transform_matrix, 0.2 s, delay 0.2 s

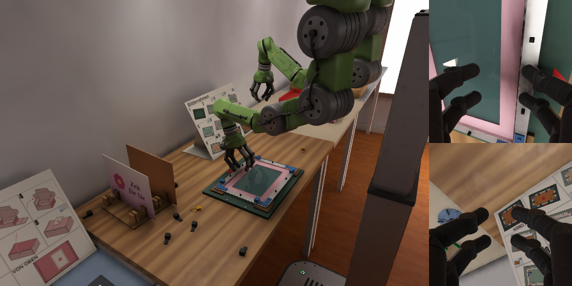R 517 -334 235, 12 -11 -99, 58 81 -1, 24, tips 18 -20 147, 18 20 147, -18 20 146, -18 -20 146. L 407 38 55, -34 0 -94, 94 0 -34, 46, tips 18 31 146, 18 -31 146, -18 -31 147, -18 31 146. Base. Camera -106 913 668, 54 -72 -44, -81 -58 -3
right matrix: -0.804 0.582 0.124 0.517 0.572 0.813 -0.106 -0.334 -0.163 -0.014 -0.987 0.235; gripper: 0.024; thumb: 0.018 -0.020 0.147; index: 0.018 0.020 0.147; middle: -0.018 0.020 0.146; ring: -0.018 -0.020 0.146
left matrix: 0.000 0.942 -0.336 0.407 1.000 -0.001 -0.002 0.038 -0.002 -0.336 -0.942 0.055; gripper: 0.046; thumb: 0.018 0.031 0.146; index: 0.018 -0.031 0.146; middle: -0.018 -0.031 0.147; ring: -0.018 0.031 0.146
base: 0.000 0.000 0.000

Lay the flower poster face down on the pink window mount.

right matrix: -0.804 0.582 0.125 0.517 0.572 0.813 -0.108 -0.334 -0.164 -0.015 -0.986 0.235; thumb: 0.018 -0.021 0.147; index: 0.018 0.021 0.147; middle: -0.018 0.019 0.146; ring: -0.018 -0.019 0.147
left matrix: 0.001 0.942 -0.335 0.412 1.000 -0.002 -0.002 0.037 -0.002 -0.335 -0.942 0.060; index: 0.018 -0.032 0.146; middle: -0.018 -0.031 0.146
